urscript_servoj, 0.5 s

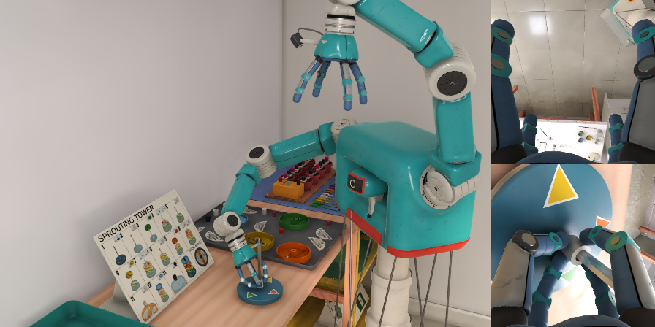R joints 64 38 -88 75 120 -58 -50, 413 -111 37, -35 49 -80, 25 87 42, 19, tips 0 -15 122, 18 0 124, 0 17 124, -15 0 123. L joints 161 52 -146 49 -29 115 -82, 394 334 716, 10 0 -100, 0 -100 0, 126, tips 0 73 123, 73 0 123, 0 -73 123, -73 0 123. Torso joints 523. Base. Camera 839 1264 916, -26 -91 -31, -96 28 -2
servoj([1.1104, 0.6619, -1.5308, 1.3024, 2.0977, -1.0183, -0.8640]) # right
rq_move(217) # right
set_thumb([0.000, -0.015, 0.122]) # right
set_index([0.018, 0.000, 0.124]) # right
set_middle([0.000, 0.017, 0.124]) # right
set_ring([-0.015, 0.000, 0.123]) # right
servoj([2.8096, 0.9055, -2.5437, 0.8502, -0.5080, 2.0154, -1.4247]) # left
rq_move(0) # left
set_thumb([0.000, 0.073, 0.123]) # left
set_index([0.073, 0.000, 0.123]) # left
set_middle([0.000, -0.073, 0.123]) # left
set_ring([-0.073, 0.000, 0.123]) # left
set_torso([0.523])
set_base([0.000, 0.000, 0.0000])

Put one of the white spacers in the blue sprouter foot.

servoj([1.1360, 0.7338, -1.5054, 1.3437, 2.1146, -1.0675, -0.8460]) # right
rq_move(188) # right
set_thumb([0.000, -0.021, 0.123]) # right
set_index([0.022, 0.000, 0.123]) # right
set_middle([0.000, 0.023, 0.123]) # right
set_ring([-0.021, 0.000, 0.123]) # right
